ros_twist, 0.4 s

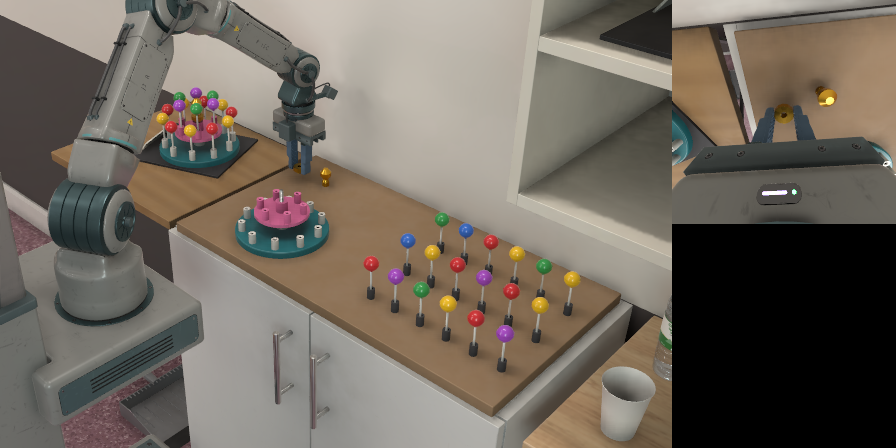R 613 93 56, 1 0 -100, 2 -100 0, 27. Base. Camera -565 -1136 976, 61 58 -53, 69 -72 1

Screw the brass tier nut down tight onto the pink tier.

twist: {linear: {x: -0.143, y: -0.107, z: 0.110}, angular: {x: 0.00, y: 0.00, z: 0.00}}
gripper: {position: 0.018}
cmd_vel: {linear: {x: 0.000, y: 0.000}, angular: {z: 0.000}}
